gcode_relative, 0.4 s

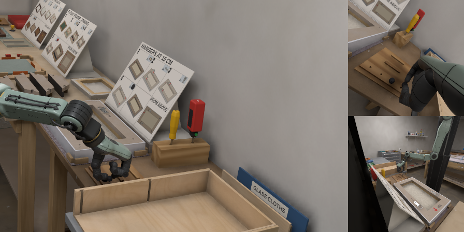R 353 -380 33, 2 0 -100, 95 -32 2, 4, tips 22 37 128, 24 68 131, 8 52 82, -14 50 73. Camera -582 -1372 783, 72 60 -36, 67 -73 12

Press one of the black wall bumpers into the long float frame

G91 G1 X10.3 Y6.2 Z5.9 A-1.5 B-0.5 C2.5 S2.3
